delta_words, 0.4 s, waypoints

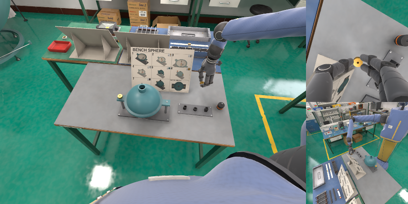R 337 759 693, -1 100 1, 26 1 -96, 18, tips 0 -21 176, 15 17 178, -15 21 178. Head -13 55. Camera 868, 0 82 57, 100 0 0

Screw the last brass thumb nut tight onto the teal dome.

R left 56 up 71 near 39 ccw 10 close 15t500507497i500494498m500493498
